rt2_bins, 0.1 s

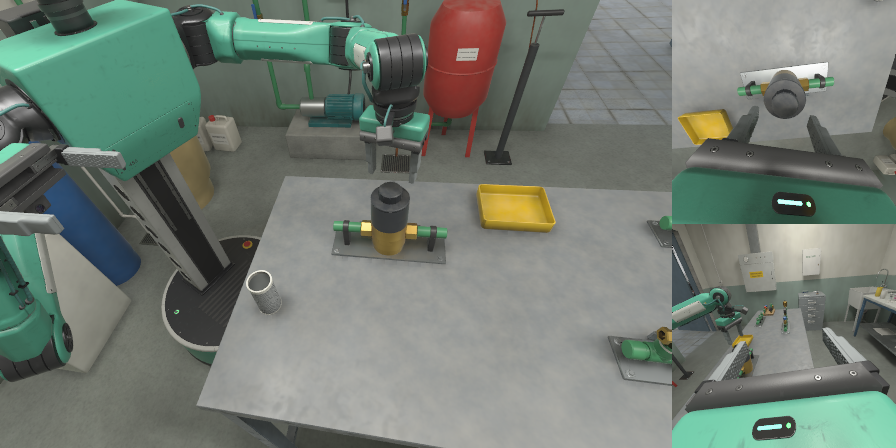R 511 -240 431, 86 50 -7, 50 -86 10, 110. L 693 167 236, 0 1 -100, -99 -17 0, 72. Base. Camera 937 -292 673, -44 50 -75, 81 58 -9

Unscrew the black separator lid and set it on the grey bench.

0 128 128 128 128 128 128 0 128 128 124 128 128 124 88 128 128 128
